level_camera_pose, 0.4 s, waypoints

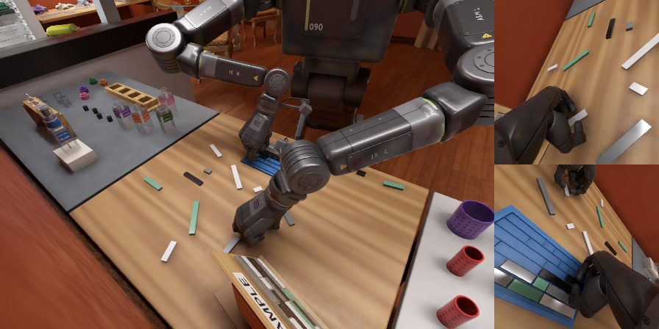R 7 481 571, 0 97 24, -64 18 -75, 3, tips 18 33 107, 18 58 108, 7 44 65, -10 43 57, -22 41 52. L -1 490 305, 13 99 2, 98 -13 12, 9, tips 17 -30 106, 18 -64 108, 7 -44 74, -10 -40 66, -21 -39 59. Base. Camera 490, -4 67 74, 100 6 0
R502620393500597524436518425003t500500500i500500500m500500500r500500500l500500500 L500622326513599502598487512009t500500500i500500500m500500500r500500500l500500500 B500500500

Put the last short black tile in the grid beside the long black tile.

R502620393500597524436518425006t500497500i499502500m500500501 L500622326513599502598487512000t500495500i501509500
